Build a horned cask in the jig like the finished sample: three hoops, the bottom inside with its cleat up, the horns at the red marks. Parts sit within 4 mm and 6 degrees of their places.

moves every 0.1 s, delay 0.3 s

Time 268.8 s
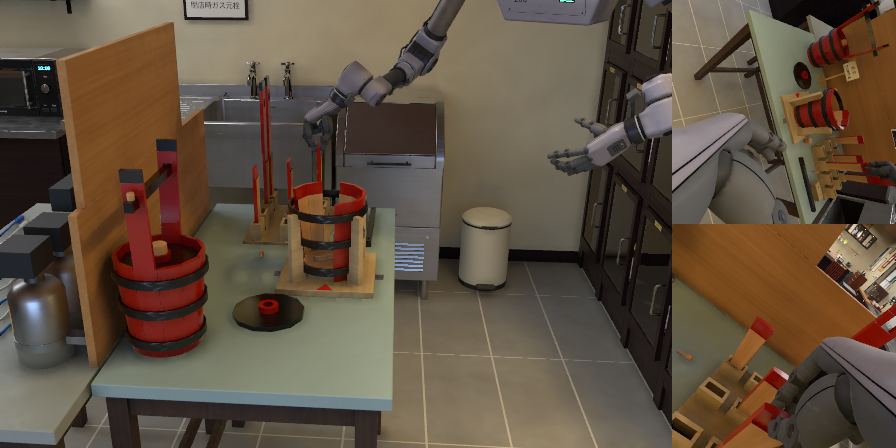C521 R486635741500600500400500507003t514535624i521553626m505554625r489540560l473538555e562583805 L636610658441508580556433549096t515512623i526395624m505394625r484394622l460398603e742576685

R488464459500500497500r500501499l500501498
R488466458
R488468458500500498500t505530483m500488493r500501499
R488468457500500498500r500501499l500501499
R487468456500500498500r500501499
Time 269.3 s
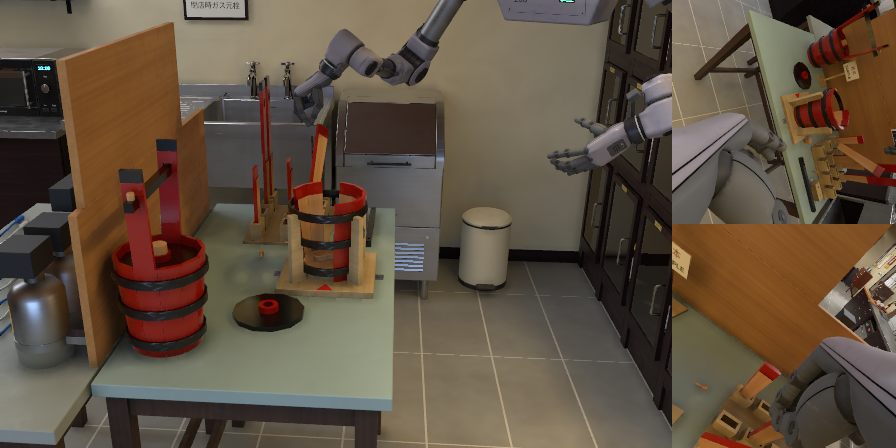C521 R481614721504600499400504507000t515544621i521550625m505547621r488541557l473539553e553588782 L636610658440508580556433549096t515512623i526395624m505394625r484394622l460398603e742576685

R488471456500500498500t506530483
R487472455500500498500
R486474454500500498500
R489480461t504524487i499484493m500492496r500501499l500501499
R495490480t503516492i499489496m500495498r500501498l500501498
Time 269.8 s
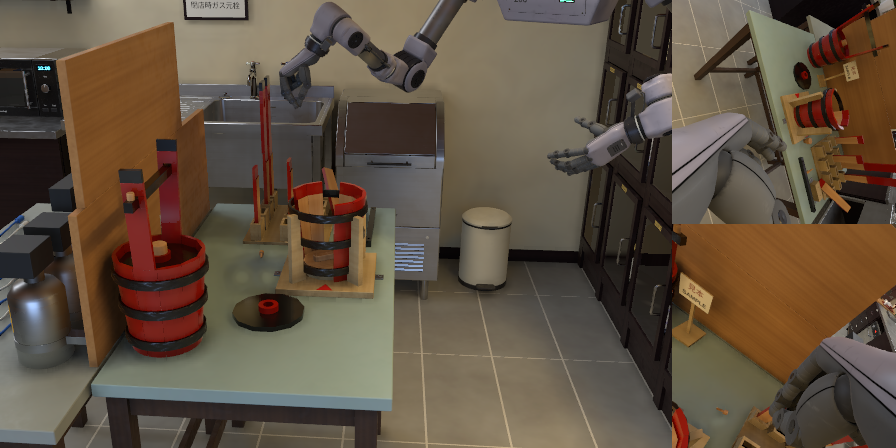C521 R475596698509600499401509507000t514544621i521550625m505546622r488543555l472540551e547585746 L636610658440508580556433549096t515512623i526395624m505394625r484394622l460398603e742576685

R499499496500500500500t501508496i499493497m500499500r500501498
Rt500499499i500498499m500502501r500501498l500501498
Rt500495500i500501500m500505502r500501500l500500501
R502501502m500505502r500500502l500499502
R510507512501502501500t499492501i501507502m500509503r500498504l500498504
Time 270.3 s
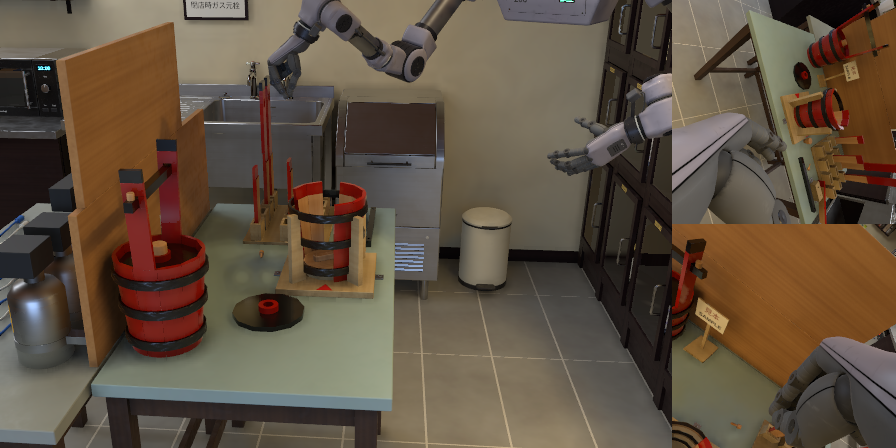C521 R471588682511599499401511507000t515544622i521551625m505547623r488544554l472541549e545576727 L636610658440508580556433549096t515512623i526395624m505394625r484394622l460398603e742576685

R518514522503504501500t500486502i501516502m500515502r500497507l501496506
R524522529504505501500t500483502i502518501m500519501r500497509l500498505
R526527532504506502500i502517500r500500507l501498506
R528530534504506502500i501508499r500499505l500500505
R528530533504506502500t500498501m500502500
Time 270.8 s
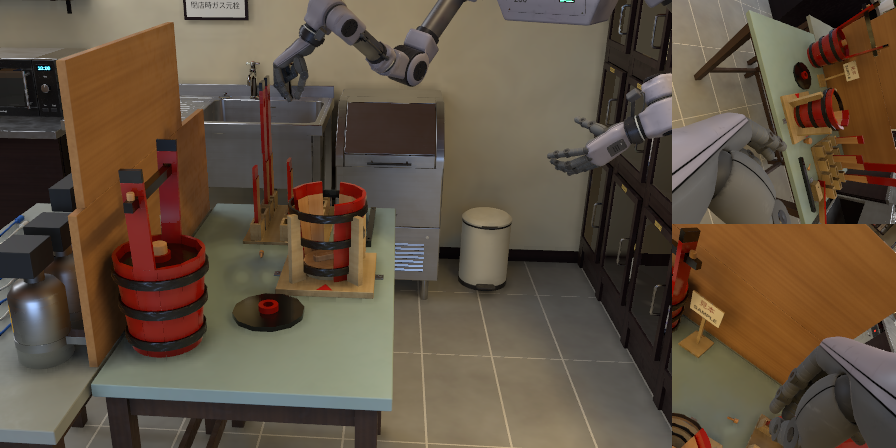C521 R475591687510600501401510510009t514534623i521558627m505558626r488542558l472539553e548580732 L636610658441508580556433549096t515512623i526395624m505394625r484394622l460398603e742576685

R527530532504506501500i500499499
R527531532504506501500t501501500m500499499
R526531532504506501500i500499499
R527532532505506501500
R526531531505506501500
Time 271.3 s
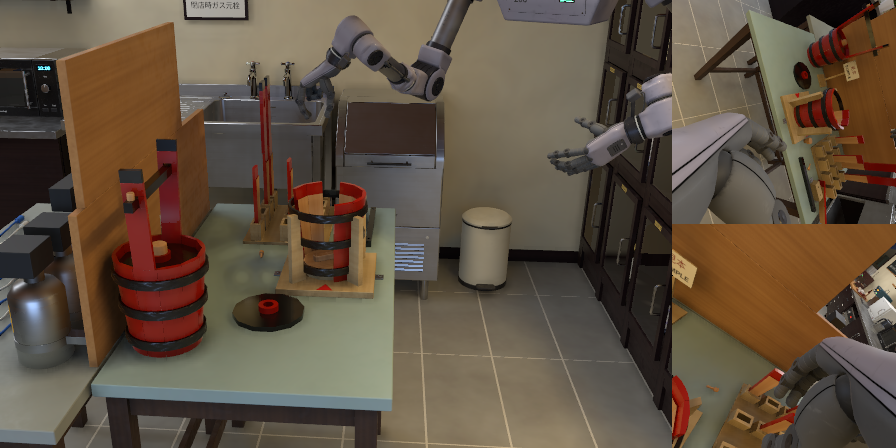C521 R489607706506600507403505522036t514521624i523572626m505572626r489540566l473538560e562593749 L636610658441509580556433549096t515512623i526395624m505394625r484394622l460398603e742576685

R525531531504506501500
R526531532504506501500
R526531532504506501500
R526532531504507501500
R526533532505507501500
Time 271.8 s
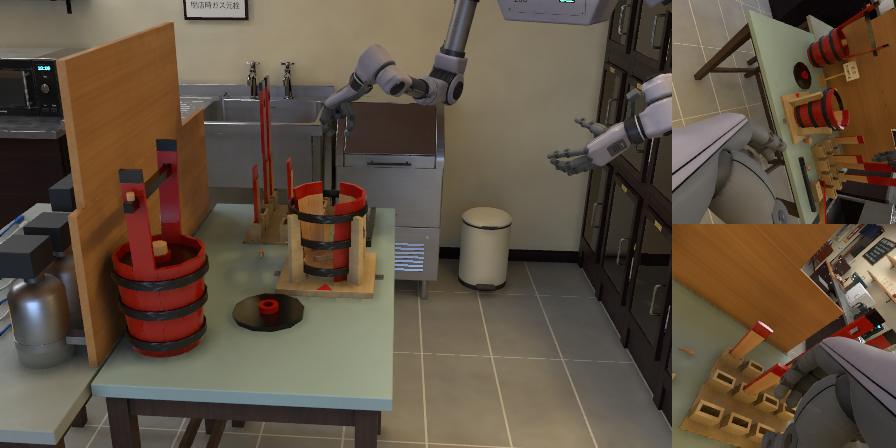C521 R503624724505599514406500533034t515522624i523571625m505571625r489540566l473538560e579599766 L636610658441509580556433549096t515512623i526395624m505394625r484394622l460398603e742576685

R526532531505506500500
R527532532505506500500
R525531531504506501500
R526533532504506501500
R526533532504506500500
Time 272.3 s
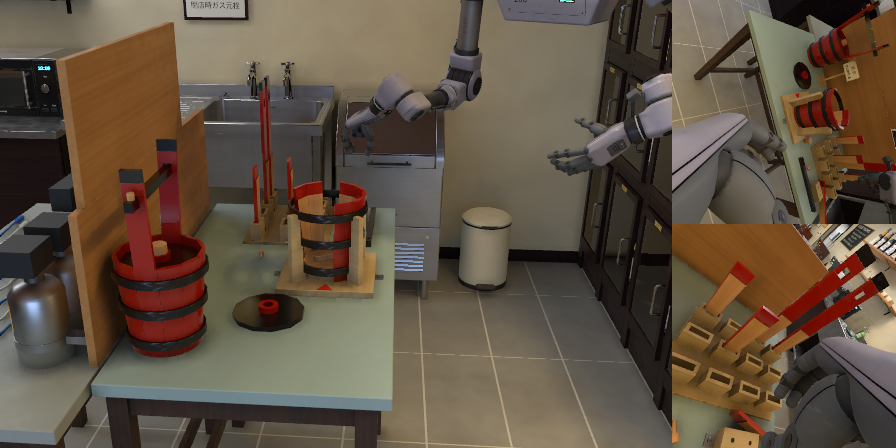C521 R518642742505597522411495544034t515522624i523571625m505571625r489540566l473538560e594599780 L636610658441509580556433549096t515512623i526395624m505394625r484394622l460398603e742576685

R525532531504506500500
R525532531504506500500
R526533531505506500500
R525533530505506500500
R524533529504506500500
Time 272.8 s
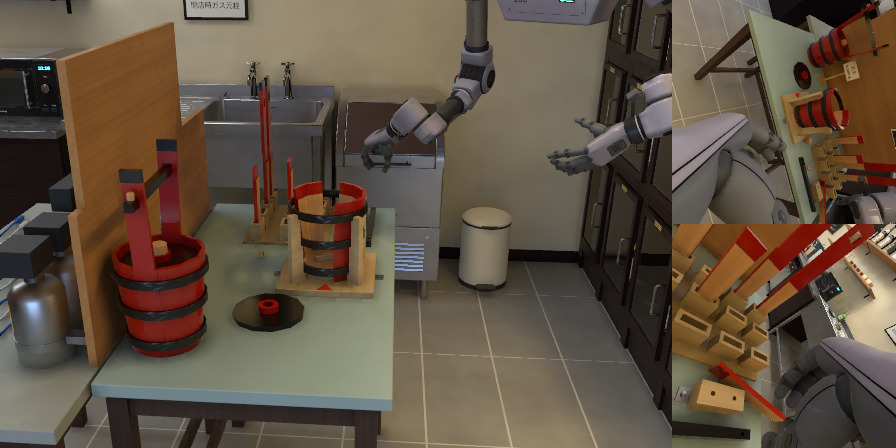C521 R531659760507596529416490554034t515522624i523571625m505571625r489540566l473538560e605596789 L636610658441508580556433549096t515512623i526395624m505394625r484394622l460398603e742576685

R520528525503505500500
R514521517503504500500
R507512508
hold
hold
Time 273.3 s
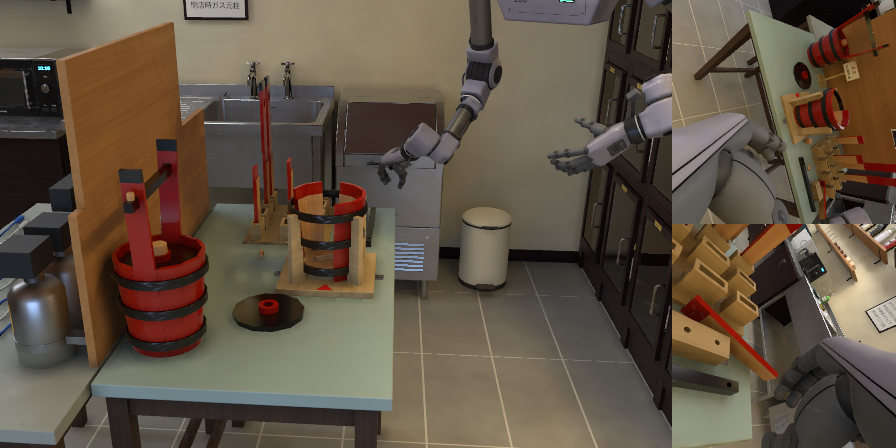C521 R544677776510593536423485561034t515522624i523571625m505571625r489540566l473538560e610594792 L636610658441508580556433549096t515512623i526395624m505394625r484394622l460398603e742576685

hold
B499496504
B495485514
B490471526
B487458537
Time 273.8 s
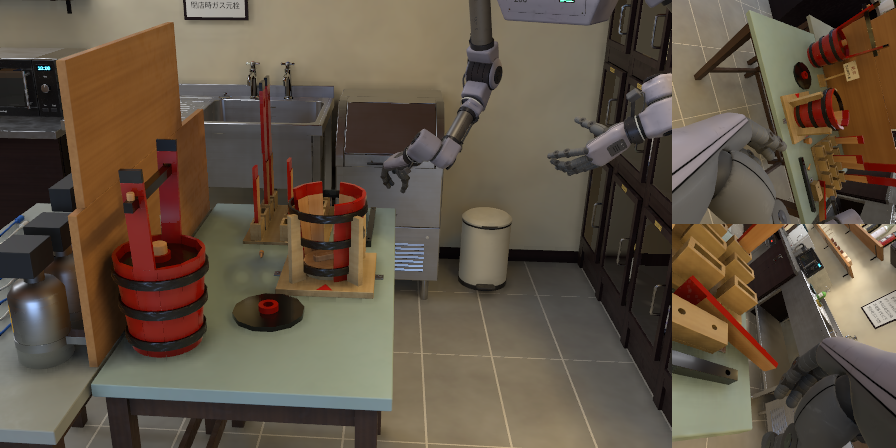C521 R546680778511592537424484563034t515522624i523571625m505571625r489540566l473538560e610594791 L636610658440509580556433549096t515512623i526395624m505394625r484394622l460398603e742576685

B485450545
B484446549
B484446549
B485452544
B488463534
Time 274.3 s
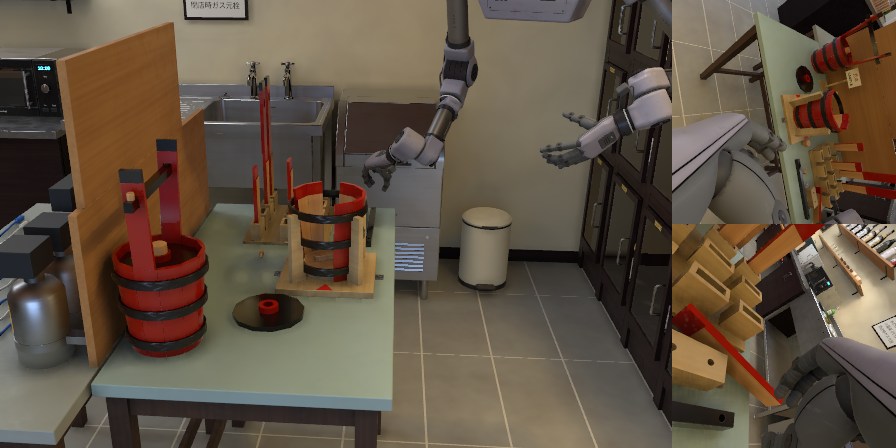C521 R529680782506592538416484552034t515522624i523571625m505571625r489540566l473538560e594594801 L634610674431509572549433556096t515512623i526395624m505394625r484394622l460398603e737576710

B492475523
B497490510
hold
hold
hold
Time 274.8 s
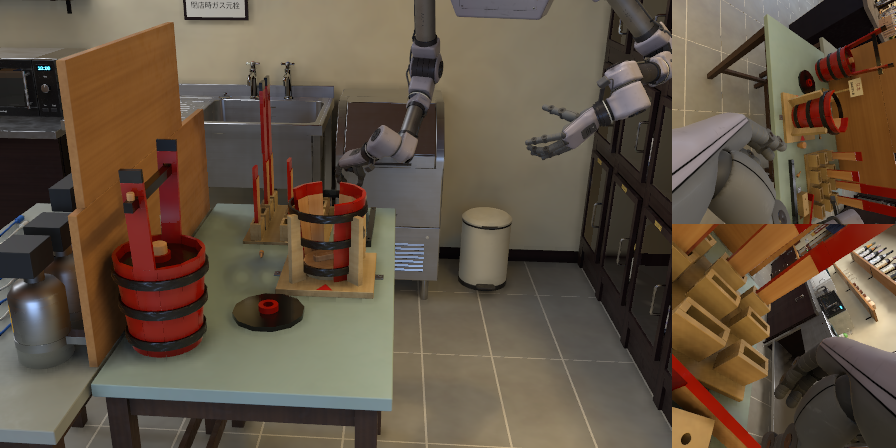C521 R510680784501592539410484541034t515522624i523571625m505571625r489540566l473538560e570594812 L628610691422508562541433562096t515512623i526395624m505394625r484394622l460398603e724576743

hold
hold
R500508501
R501516502
R501517501
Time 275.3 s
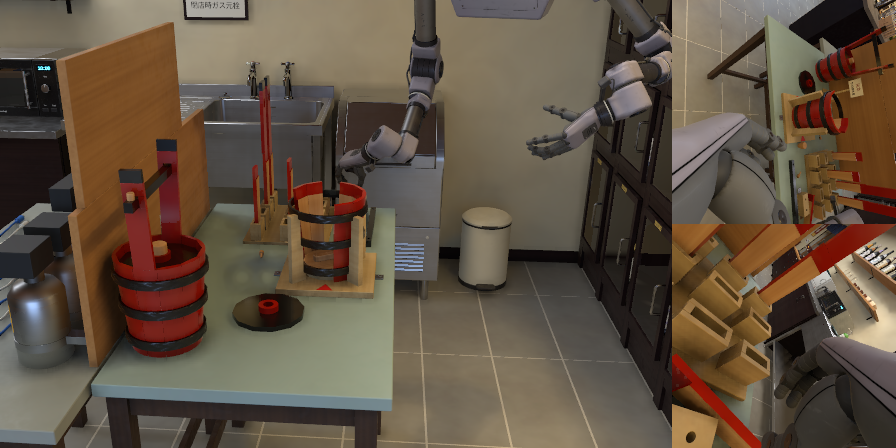C521 R511680783501592538410484541034t515522624i523571625m505571625r489540566l473538560e570594812 L629610691422508562542433561096t515512623i526395624m505394625r484394622l460398603e724576743

R501515501499501500500
R500509500
hold
hold
R499511501
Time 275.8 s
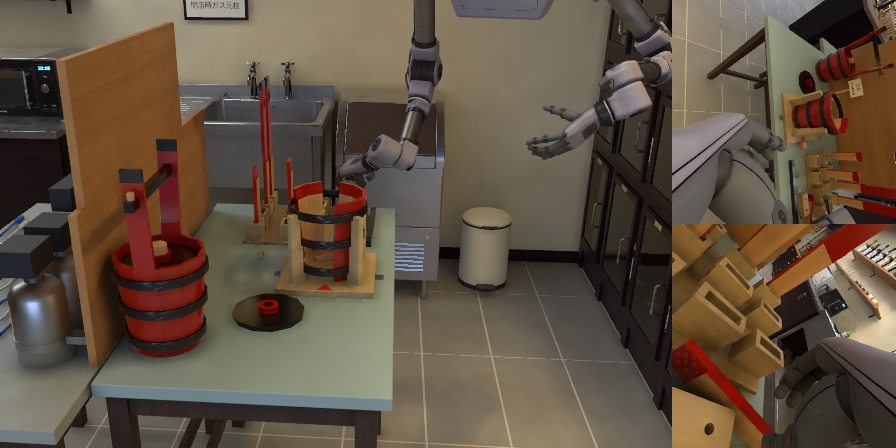C521 R511687784501593538411484542034t515522624i523571625m505571625r489540566l473538560e568595809 L629610691422508562542433562096t515512623i526395624m505394625r484394622l460398603e724576743

R499521501500499499500
R499521499
R500516500
R500509500
hold
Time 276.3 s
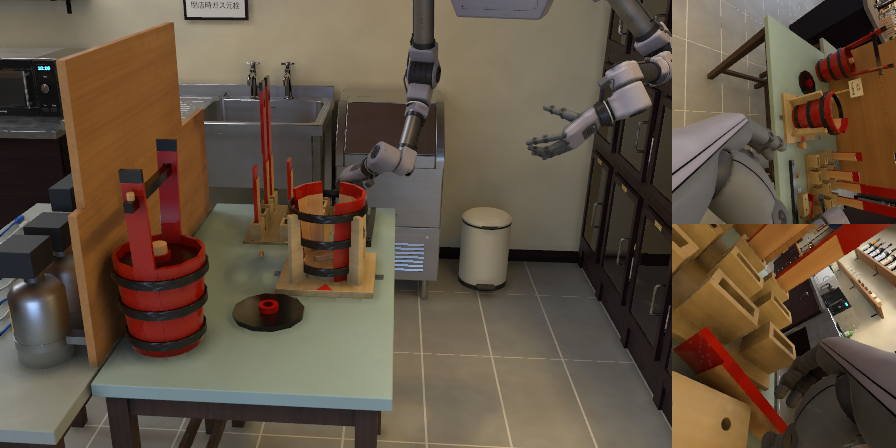C521 R511693784502593538410485541034t515522624i523571625m505571625r489540566l473538560e567597806 L629610691422508562542433562096t515512623i526395624m505394625r484394622l460398603e724576743

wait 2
Ri500499500m500499500
Rt500504500i500496500m500495500
hold
Ri500496500m500495500
Rt500503500i500496500m500495500
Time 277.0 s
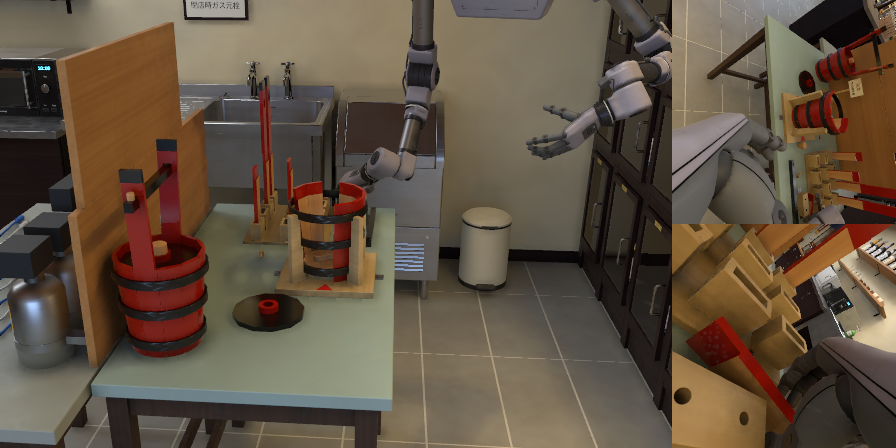C521 R511697784502593538410485541033t515522624i523571625m505571625r489540566l473538560e565598803 L629610691422508562542433561096t515512623i526395624m505394625r484394622l460398603e724576743

Rt500503500i500496500m500495500
Ri500496500m500495500
Rt500503500i500496500m500495500
Rt500503500i500496500m500495500
Rt500504500i500496500m500495500
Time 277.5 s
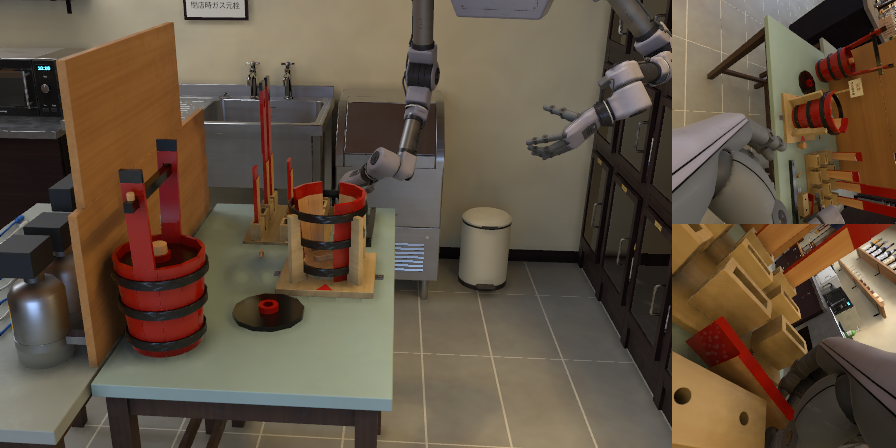C521 R511697784502593538410485541021t515527624i522565625m505563625r489540566l473538560e565598803 L629610691422508562542433561096t515512623i526395624m505394625r484394622l460398603e724576743

Rt500504500i500495500m500495500
Rt500504500i500495500m500497500
Rt500499500i500495500m500500499
Rt500501500i500499500m500498499
Rt501516495i499493497m500491496r500501499l500500499
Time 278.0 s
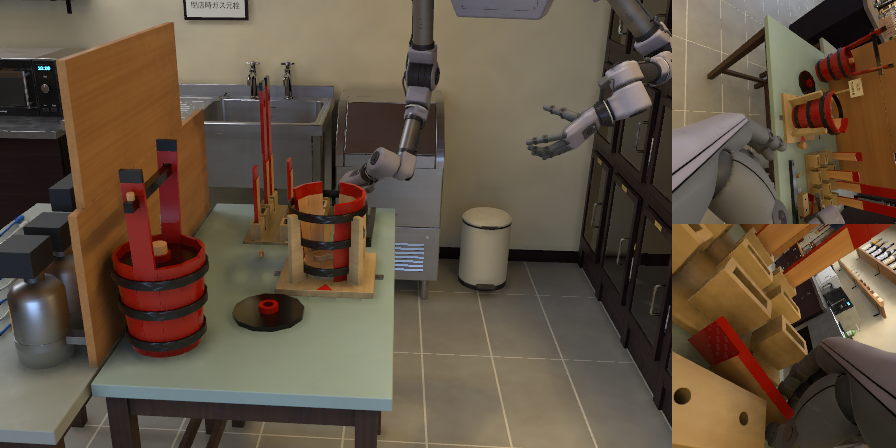C521 R511697784502593538410485541011t515531624i521559625m505557626r489540566l473538560e565598803 L629610691422508562542433561096t515512623i526395624m505394625r484394622l460398603e724576743

Rt503531488i499486494m500485493r500500497l500500497
Rt505540480i498481491m500480489
Rm500481489r500500497
Ri498480490m500480488r500500497l500500498
Ri498480491l500500498
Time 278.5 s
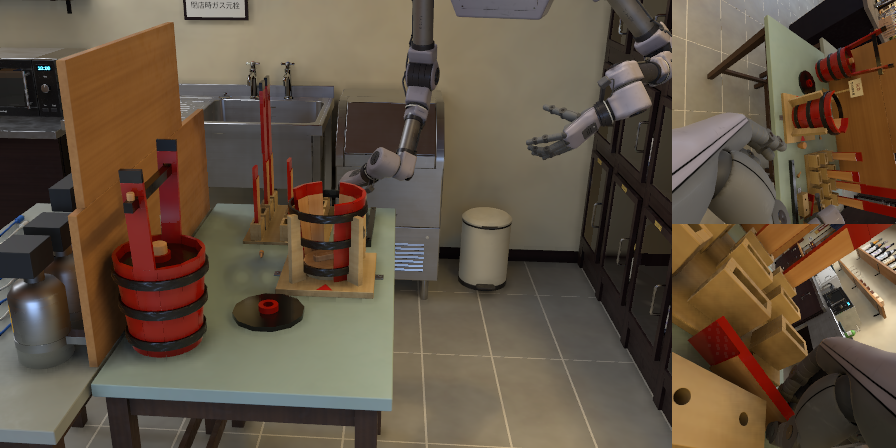C521 R511697784502593538410485541008t515533624i521556625m505555625r489540565l473538559e565598803 L629610691422508562542433561096t515512623i526395624m505394625r484394622l460398603e724576743

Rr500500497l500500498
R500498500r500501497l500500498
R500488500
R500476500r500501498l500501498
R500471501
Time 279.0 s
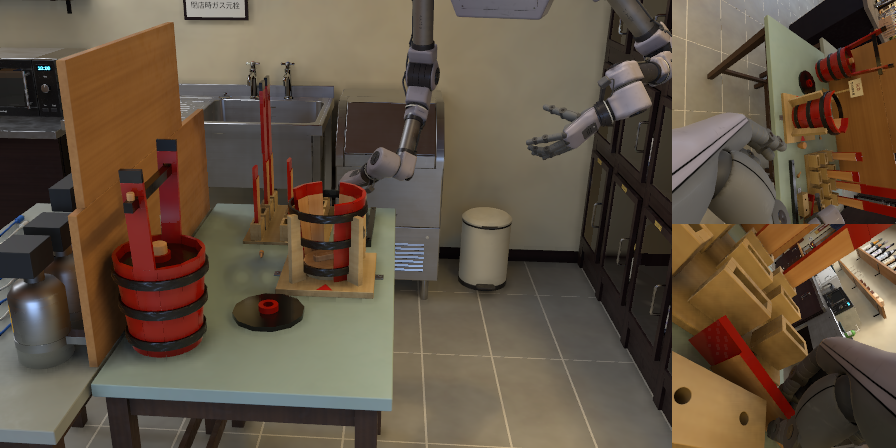C521 R511697784502593538410485541006t514534624i521556625m505555625r489540560l473538555e566598803 L629610691422508562542433561096t515512623i526395624m505394625r484394622l460398603e724576743

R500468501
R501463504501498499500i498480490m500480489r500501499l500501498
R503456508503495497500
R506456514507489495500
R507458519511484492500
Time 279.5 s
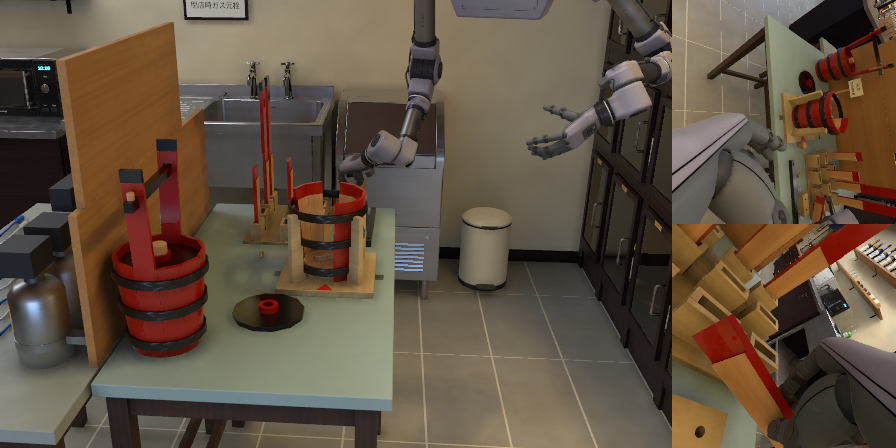C521 R511682784502593537410485541006t514534624i521556625m505555625r488541557l473539553e569595811 L629610691422508562542433561096t515512623i526395624m505394625r484394622l460398603e724576743

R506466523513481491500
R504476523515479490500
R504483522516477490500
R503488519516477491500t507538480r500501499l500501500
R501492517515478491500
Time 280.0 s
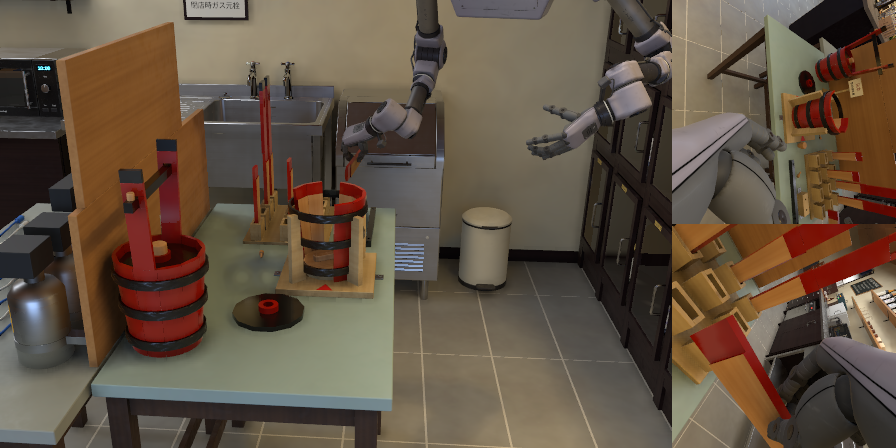C521 R514660794501585553401493513006t514534624i521555625m505554625r488542556l472540551e574585828 L629610691422508562542433561096t515512623i526395624m505394625r484394622l460398603e724576743

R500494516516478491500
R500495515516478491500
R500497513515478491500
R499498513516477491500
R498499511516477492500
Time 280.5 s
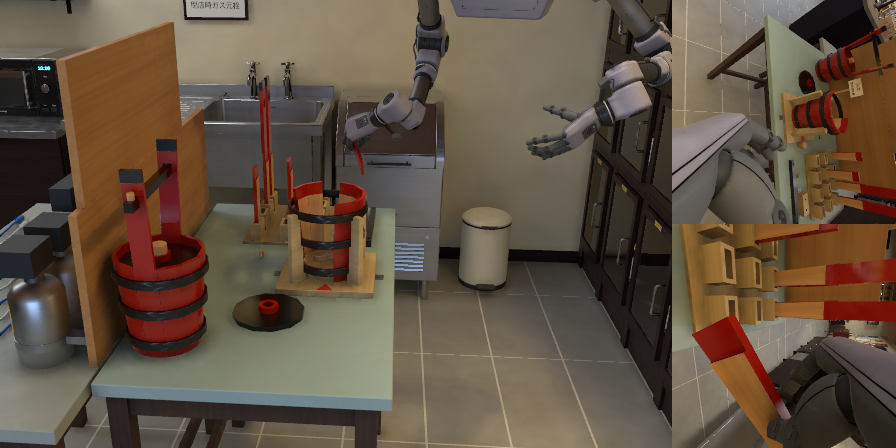C521 R514654805486566574405513471006t515534624i521555625m505554625r488543556l472540551e576577837 L629610691422508562542433561096t515512623i526395624m505394625r484394622l460398603e724576743

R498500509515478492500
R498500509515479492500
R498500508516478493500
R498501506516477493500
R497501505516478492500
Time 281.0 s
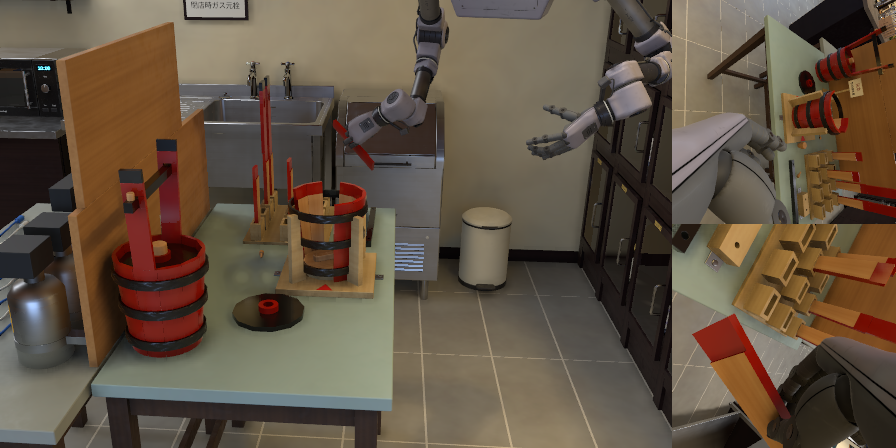C521 R512653811461545580429540443006t515534624i521555625m505554625r488543555l472540551e577572843 L629610691422508562542433561096t515512623i526395624m505394625r484394622l460398603e724576743

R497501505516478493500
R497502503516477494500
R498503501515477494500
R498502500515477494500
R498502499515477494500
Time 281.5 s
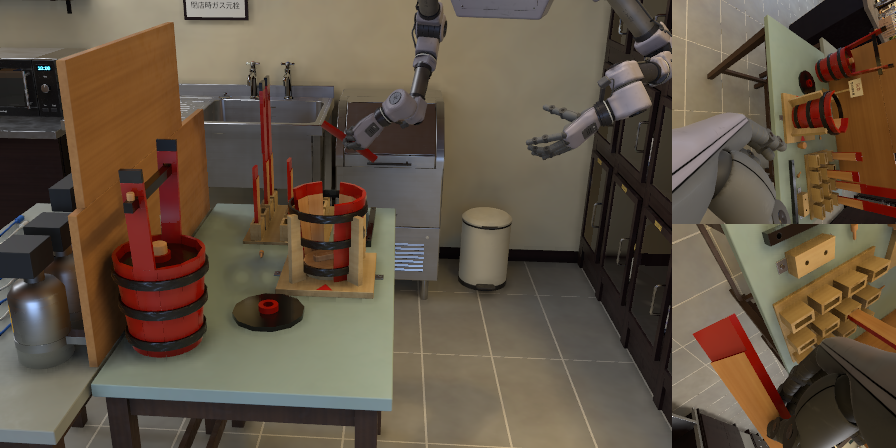C521 R510652814433528568463567436006t515534624i521555625m505554625r488543555l472540551e576567848 L629610691422508562542433561096t515512623i526395624m505394625r484394622l460398603e724576743

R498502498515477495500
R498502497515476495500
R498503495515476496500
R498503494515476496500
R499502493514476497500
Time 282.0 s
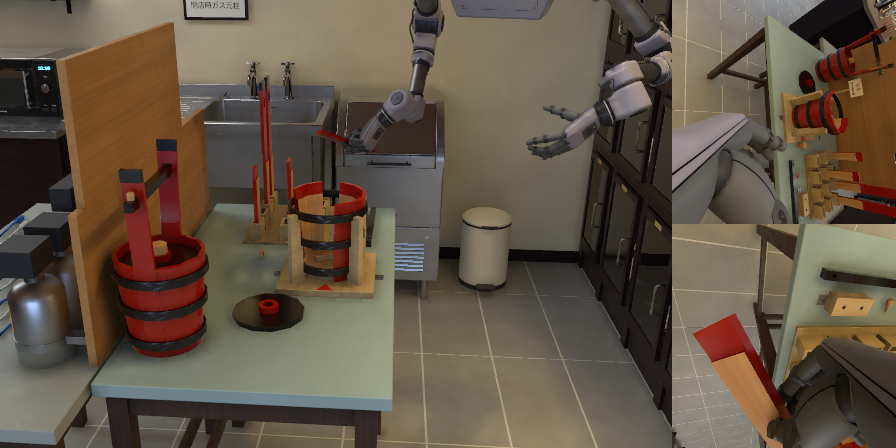C521 R508653812410520540497587450006t515534624i521556625m505554625r488543555l472540551e574563851 L629610691422508562542433561096t515512623i526395624m505394625r484394622l460398603e724576743

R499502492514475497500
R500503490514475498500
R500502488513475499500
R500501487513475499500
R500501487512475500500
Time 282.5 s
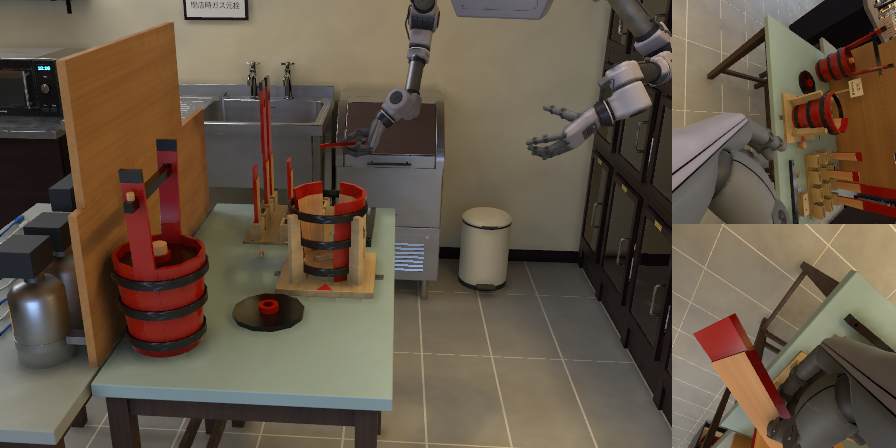C521 R507655807402519500519596481006t515534624i521556625m505554625r488543555l472540551e570560853 L629610691422508562542433561096t515512623i526395624m505394625r484394622l460398603e724576743

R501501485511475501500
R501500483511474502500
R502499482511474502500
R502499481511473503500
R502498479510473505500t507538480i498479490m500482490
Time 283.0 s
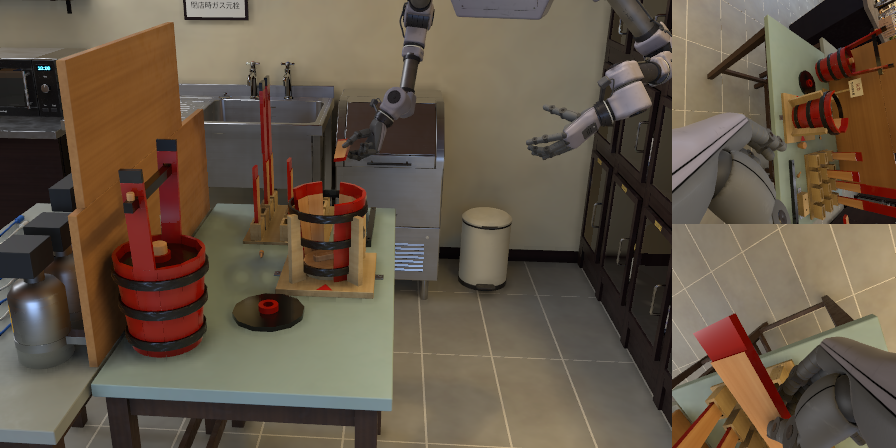C521 R508656797412523458519597514006t515534624i521556625m505554625r488543555l472540551e566558855 L629610691422508562542433561096t515512623i526395624m505394625r484394622l460398603e724576743

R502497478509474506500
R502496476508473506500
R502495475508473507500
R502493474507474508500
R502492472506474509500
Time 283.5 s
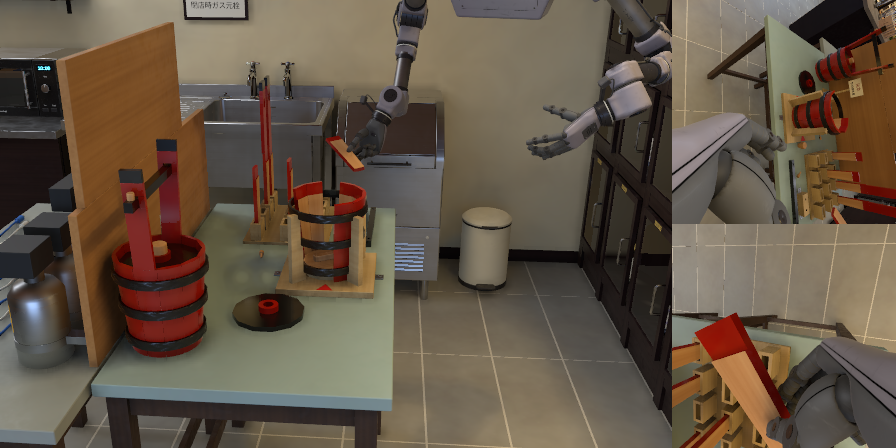C521 R510655784440528425497593537006t515534624i521556625m505554625r488543555l472540551e561558856 L629610691422508562542433561096t515512623i526395624m505394625r484394622l460398603e724576743

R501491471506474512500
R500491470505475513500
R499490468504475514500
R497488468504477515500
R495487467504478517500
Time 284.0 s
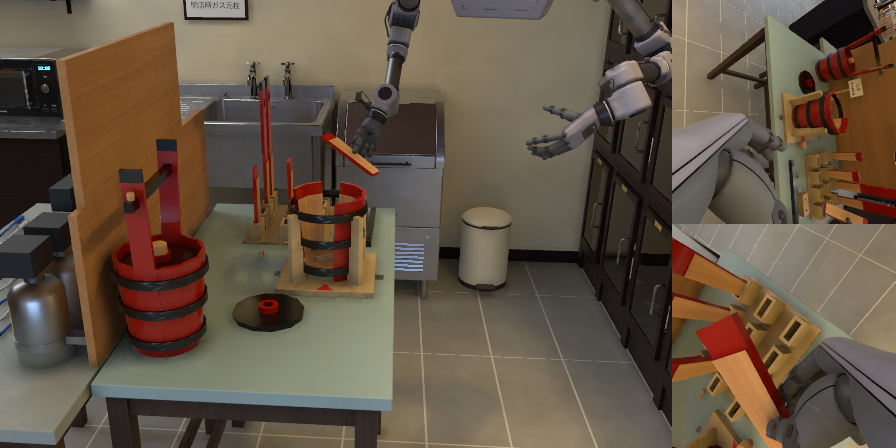C521 R513651769477531408461584538006t516534624i521556625m505554625r488543555l472540551e554559855 L629610691422508562542433561096t515512623i526395624m505394625r484394622l460398603e724576743

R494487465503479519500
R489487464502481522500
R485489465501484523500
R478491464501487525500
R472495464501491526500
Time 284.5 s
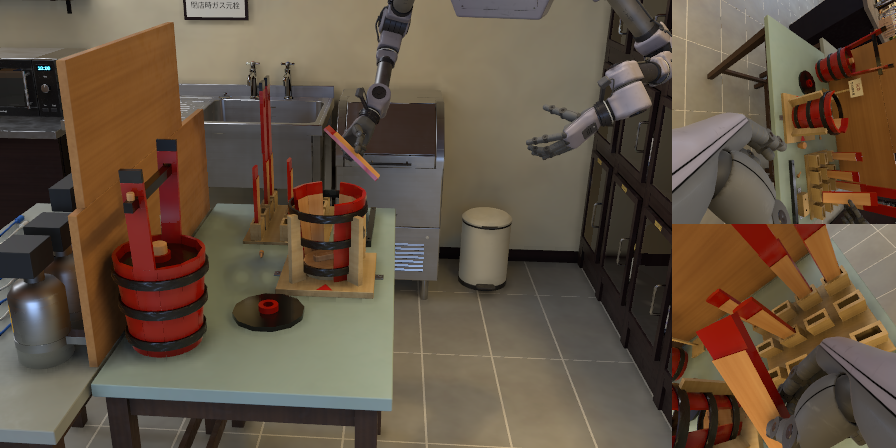C521 R512645750507536407424562518006t516534624i521556625m505554625r488543555l472540551e546563851 L629610691422508562542433561096t515512623i526395624m505394625r484394622l460398603e724576743

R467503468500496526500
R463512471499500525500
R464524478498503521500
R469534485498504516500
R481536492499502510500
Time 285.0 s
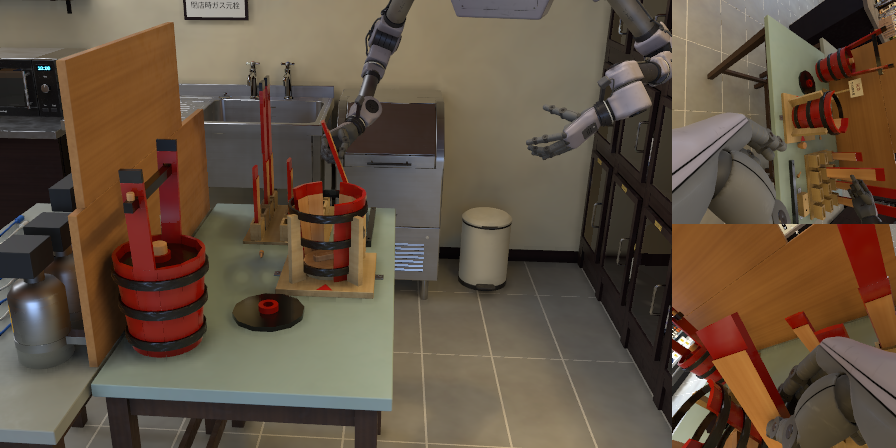C521 R497643731504540408402518503006t516534624i521556625m505554625r488543555l472540551e538575839 L629610691422508562541433562096t515512623i526395624m505394625r484394622l460398603e724576743

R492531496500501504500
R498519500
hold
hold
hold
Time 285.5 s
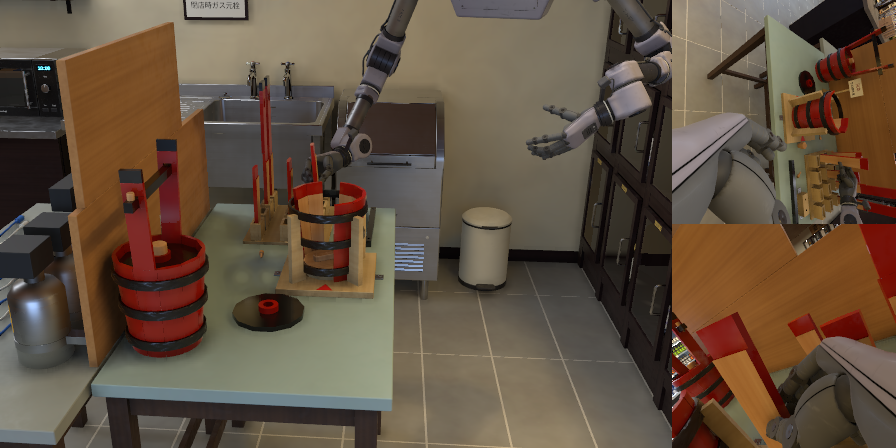C521 R485659725492536407400497507006t516534624i521556625m505554625r488543555l472540551e536588819 L629610691422508562541433562096t515512623i526395624m505394625r484394622l460398603e724576743

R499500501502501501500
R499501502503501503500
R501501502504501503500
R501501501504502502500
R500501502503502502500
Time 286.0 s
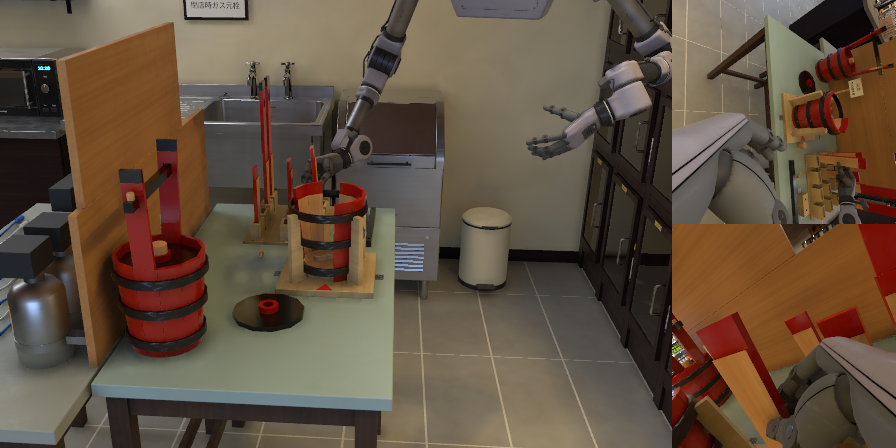C521 R485660725491538408400495508006t516534624i521556625m505554625r488543555l472540551e537589818 L629610691422508562542433561096t515512623i526395624m505394625r484394622l460398603e724576743

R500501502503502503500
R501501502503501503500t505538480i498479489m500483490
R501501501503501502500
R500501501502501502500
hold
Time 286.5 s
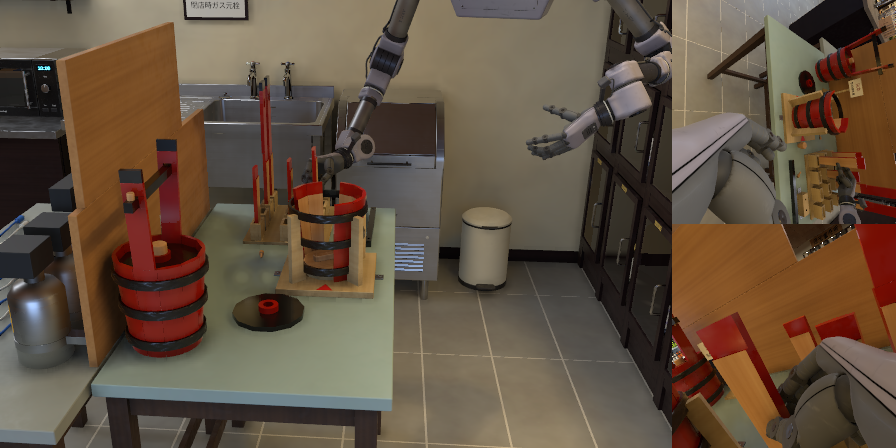C521 R485661726486544411401490510006t516534624i521556625m505554625r488543555l472540551e539589818 L629610691422508562542433561096t515512623i526395624m505394625r484394622l460398603e724576743

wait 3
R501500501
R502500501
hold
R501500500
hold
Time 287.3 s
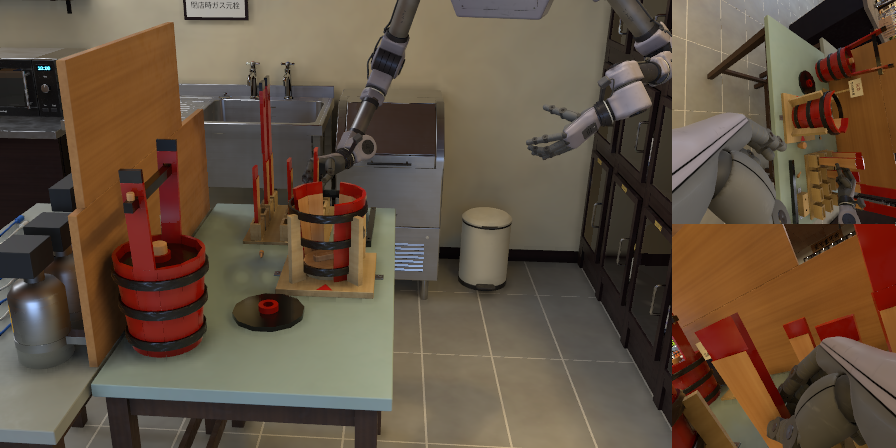C521 R485662727484545412401487511006t515534624i521556625m505554625r488543555l472540551e540590818 L629610691422508562542433561096t515512623i526395624m505394625r484394622l460398603e724576743

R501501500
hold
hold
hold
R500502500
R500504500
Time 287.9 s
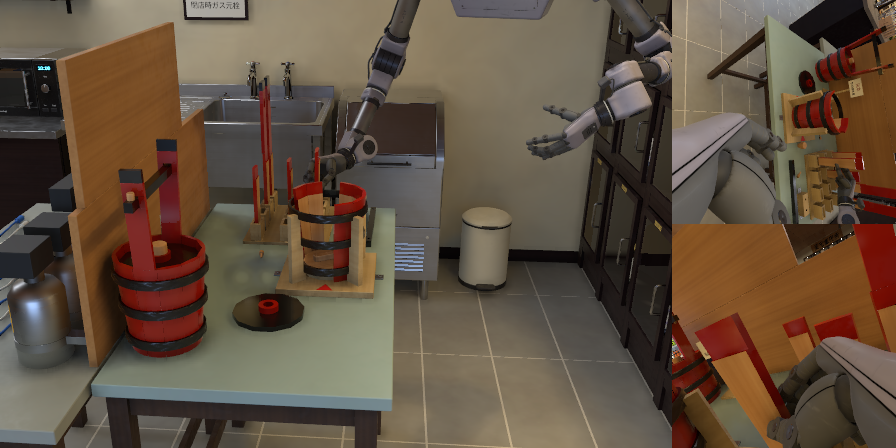C521 R486662727484545412401487511006t515534624i521556625m505554625r488543555l472540551e540590818 L629610691422508562542433561096t515512623i526395624m505394625r484394622l460398603e724576743

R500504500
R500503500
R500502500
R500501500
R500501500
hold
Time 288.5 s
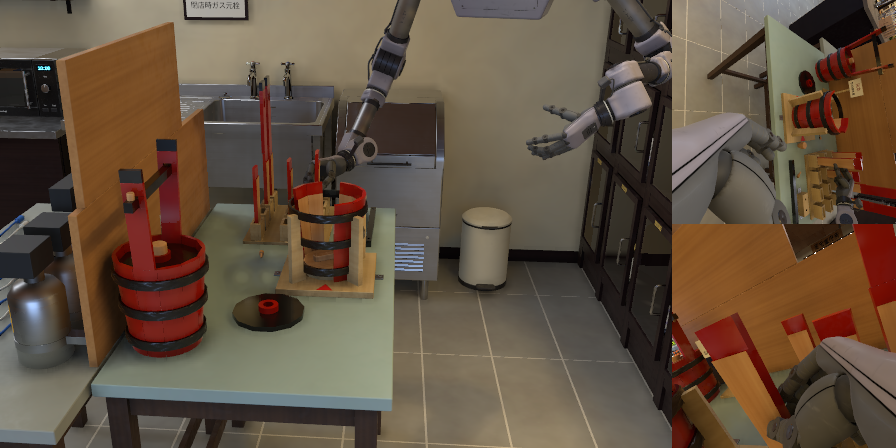C521 R486664727484545412401487511006t515534624i521556625m505554625r488543555l472540551e540590817 L629610691422508562542433561096t515512623i526395624m505394625r484394622l460398603e724576743

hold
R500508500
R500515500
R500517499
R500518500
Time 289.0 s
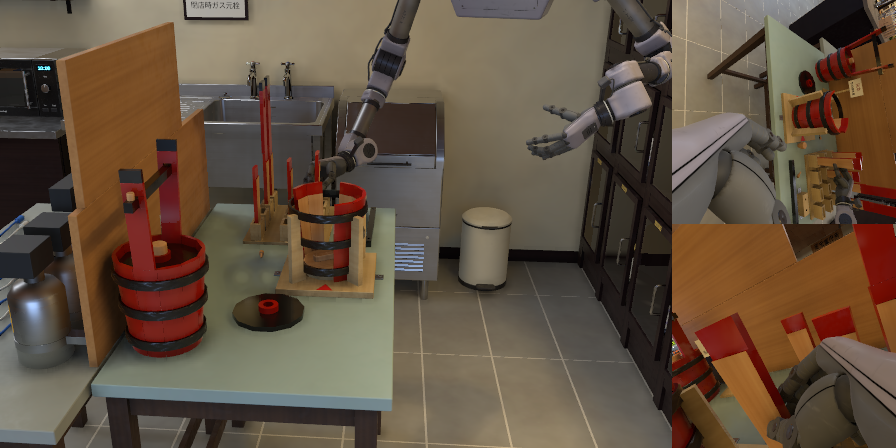C521 R486664727484546412401487511006t515534624i521556625m505554625r488543555l472540551e540590816 L629610691422508562542433561096t515512623i526395624m505394625r484394622l460398603e724576743

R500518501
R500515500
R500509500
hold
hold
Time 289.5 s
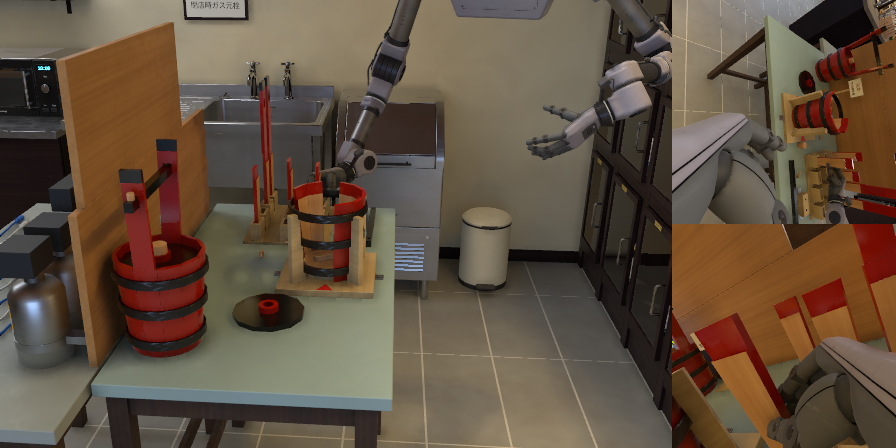C521 R486673727484545412401487511006t515534624i521556625m505554625r488543555l472540551e540594808 L629610691422508562542433561096t515512623i526395624m505394625r484394622l460398603e724576743

hold
Rt504529488i499484493m500487493
R500500500t501511497i500494498m500495498
R500499500t500499500i500501500m500501500
hold
R500499500i500501500m500501500
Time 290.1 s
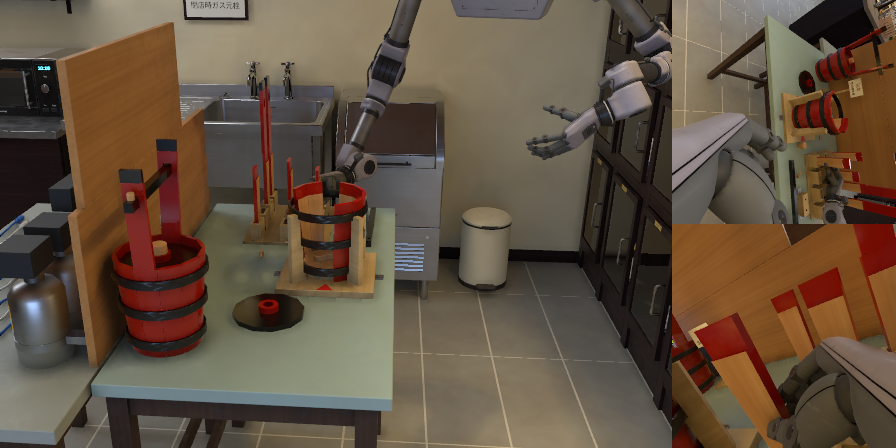C521 R486675727484545412401487511006t515534624i521556625m505554625r488543555l472540551e539594806 L629610691422508562542433561096t515512623i526395624m505394625r484394622l460398603e724576743

R500497502t500500499i500501500
R502493512t500498500i500503500m500503500
R505489522t500495499i501507499m500509499r500499503l500499502
R507482521497502498500t500492500i501509500m500513499r500497506l501498505
R507474513492504496500t500491500i501510500m500512499r500498507l501497506
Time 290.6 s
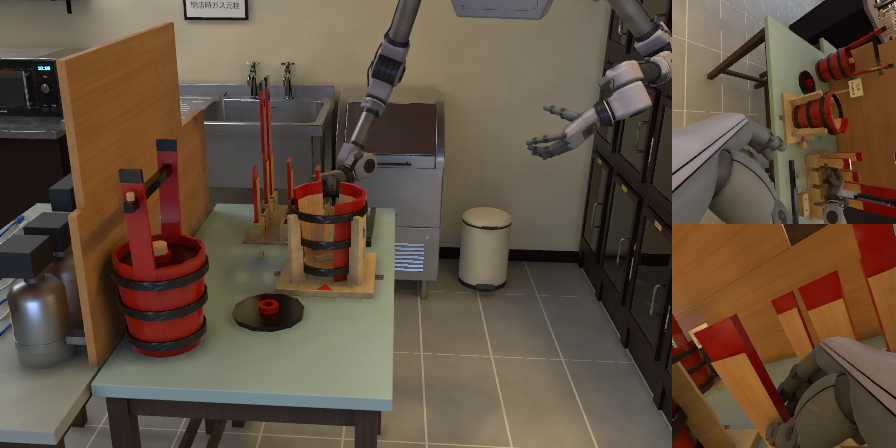C521 R486674728484545412401487511011t515531624i521558625m505556626r488543555l472540551e539594807 L629610691422508562542433562096t515512623i526395624m505394625r484394622l460398603e724576743

R506470504485507494500t500495501r500498506l500498506
R504470499479511491500m500503500r500500505
R503473497475513490500
R501476498474512490500t500501500i500501500r500500502l500500501
R499478500474512490500
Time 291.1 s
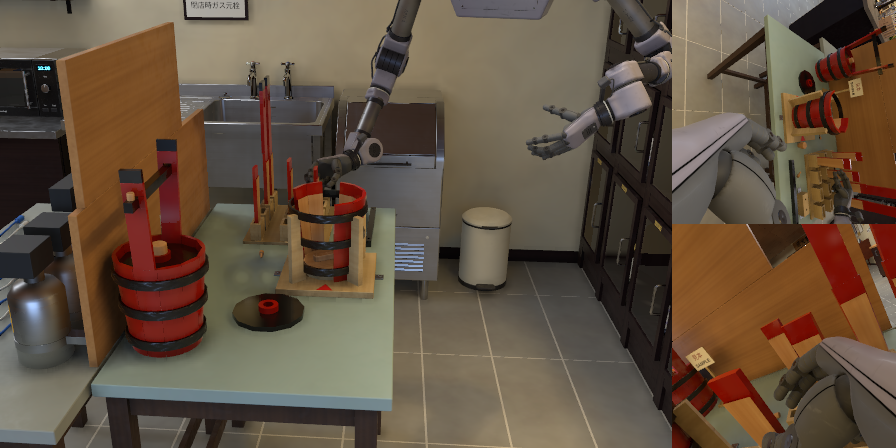C521 R489661735480533408402498520033t515522624i523570625m505570625r489540563l473537558e543589821 L629610691422508562542433561096t515512623i526395624m505394625r484394622l460398603e724576743

R497479501475512490500
R496481502475512491500
R495482504475512491500
R495483504474512491500
R495485506474511492500
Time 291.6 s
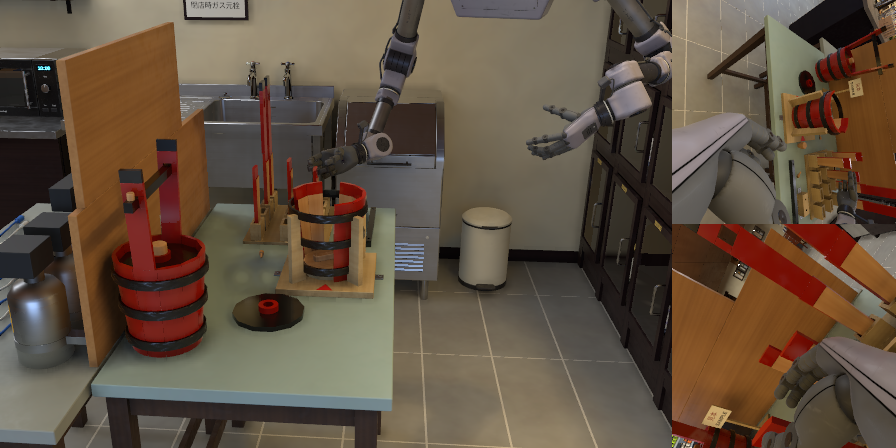C521 R488647735461494408412531536033t515523624i523571625m505571625r489540566l473537559e549590821 L629610691422508562542433561096t515512623i526395624m505394625r484394622l460398603e724576743

R495486507474511492500
R495487507474511492500
R495488507474511493500
R495489508474511493500
R495491508474511493500
